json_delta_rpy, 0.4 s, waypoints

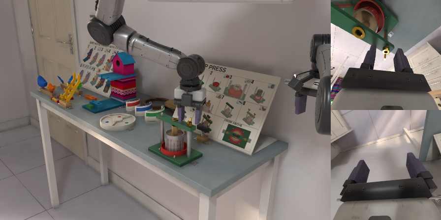R 157 -248 248, -1 -4 -100, 54 84 -4, 94. L 222 126 160, 0 0 -100, -1 -100 0, 46. Base. Camera -732 -133 549, 88 32 -34, 34 -94 0

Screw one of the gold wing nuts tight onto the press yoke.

{"right": {"position": {"x": 0.4, "y": -0.2, "z": -0.3}}, "left": {"position": {"x": 0.3, "y": 0.3, "z": 0.0}, "rotation": {"roll": 0.0, "pitch": 0.1, "yaw": 1.2}, "grip": 0.01}}
